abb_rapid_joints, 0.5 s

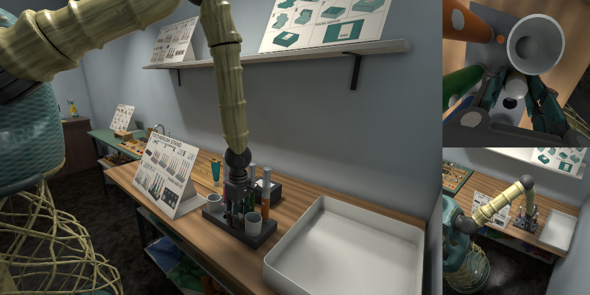R joints 123 33 -21 111 10 -6 45, 514 -581 860, 0 0 -100, -100 7 0, 47. Torso joints 812. Base. Camera 7 -945 1335, 72 62 -32, 65 -76 -2
MoveAbsJ [122.9,33.1,-20.8,110.7,10.5,-6.2,45.0], vmax, fine, tool0;
g_MoveTo 46.8;
Set_torso [812.4];
Set_base [0.0,0.0,0.0];

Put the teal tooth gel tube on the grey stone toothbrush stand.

MoveAbsJ [125.1,32.2,-21.9,112.3,10.6,-6.6,45.0], vmax, fine, tool0;
g_MoveTo 50.1;
